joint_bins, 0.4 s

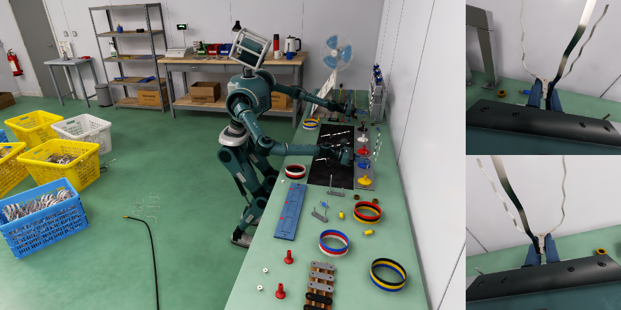R joints 54 47 -64 76 -20 -25 90, 719 -335 128, 99 -1 -15, -1 -100 0, 10. L joints 54 47 -65 77 -17 -27 89, 717 327 130, 99 1 -15, 1 -100 1, 10. Torso joints 360. Base. Camera 579 -1750 887, -32 82 -47, 94 34 -6

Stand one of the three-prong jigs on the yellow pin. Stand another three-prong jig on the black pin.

121 124 134 123 118 131 133 0 121 124 133 123 118 131 133 0 128 128 128 128
